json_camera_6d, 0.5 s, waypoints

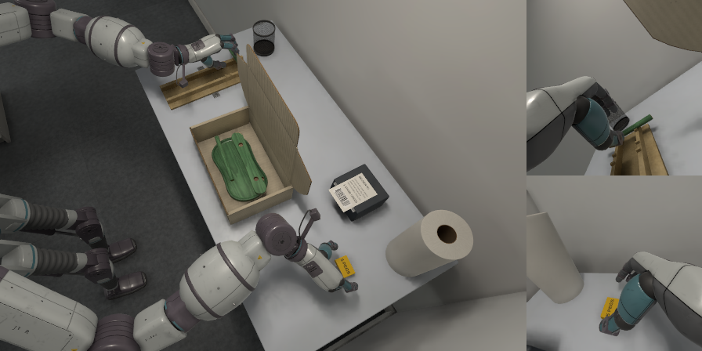R 220 250 902, 59 12 80, 38 83 -41, 64, tips 22 1 153, 22 116 154, 9 55 93. L -129 -433 1200, 50 -2 86, -69 60 41, 45, tips 21 -25 153, 29 -91 154, 6 -91 155. Base. Camera 992, 0 -44 -90
{"right": {"position": [0.220, 0.250, 0.902], "rotation": [0.710, -0.544, -0.447, 0.381, 0.831, -0.406], "gripper": 0.064, "thumb": [0.022, 0.001, 0.153], "index": [0.022, 0.116, 0.154], "middle": [0.009, 0.055, 0.093]}, "left": {"position": [-0.129, -0.433, 1.200], "rotation": [0.523, 0.803, -0.284, -0.689, 0.595, 0.414], "gripper": 0.045, "thumb": [0.021, -0.025, 0.153], "index": [0.029, -0.091, 0.154], "middle": [0.006, -0.091, 0.155]}, "base": [0.000, 0.000, 0.000]}

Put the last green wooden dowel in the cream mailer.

{"right": {"position": [0.220, 0.250, 0.902], "rotation": [0.710, -0.544, -0.447, 0.381, 0.831, -0.406], "gripper": 0.063, "thumb": [0.022, 0.001, 0.154], "index": [0.022, 0.116, 0.154], "middle": [0.009, 0.055, 0.092]}, "left": {"position": [-0.115, -0.450, 1.219], "rotation": [0.529, 0.799, -0.285, -0.659, 0.598, 0.456], "gripper": 0.045, "thumb": [0.021, -0.025, 0.153], "index": [0.029, -0.091, 0.154], "middle": [0.006, -0.090, 0.155]}, "base": [0.000, 0.000, 0.000]}
